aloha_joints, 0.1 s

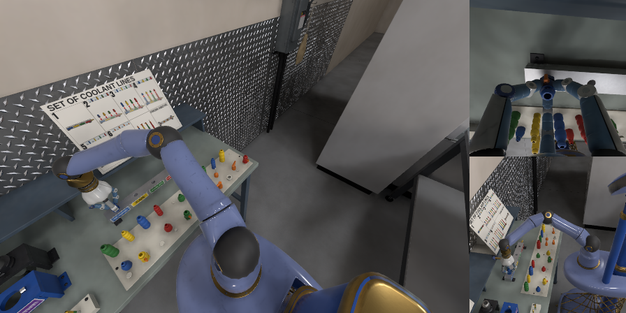R joints -163 -64 -117 78 -58 72 165, 594 159 65, 0 0 -100, -43 -90 0, 19, tips 0 -18 145, 14 9 145, -15 9 145. Torso joints 531. Base. Camera -10 90 730, 43 -52 -74, -77 -64 0
[-2.848, -1.121, -2.046, 1.359, -1.005, 1.255, 2.883, 0.13, 0.000, -0.018, 0.145, 0.014, 0.009, 0.145, -0.015, 0.009, 0.145, 0.531, 0.000, 0.000, 0.000]

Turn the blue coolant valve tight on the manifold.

[-2.849, -1.117, -2.052, 1.355, -0.995, 1.253, 2.934, 0.03, 0.000, -0.001, 0.136, -0.009, -0.004, 0.130, 0.005, -0.003, 0.131, 0.531, 0.000, 0.000, 0.000]
